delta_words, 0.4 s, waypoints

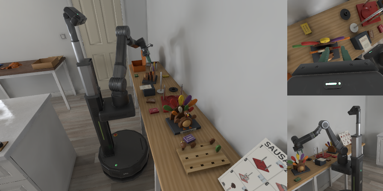R 41 508 1488, 35 87 -34, -27 -26 -93, 39. Base. Camera 744, -3 53 84, 100 5 0

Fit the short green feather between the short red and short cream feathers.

R right 41 up 26 near 140 cw 9 tipright 3 B500500500
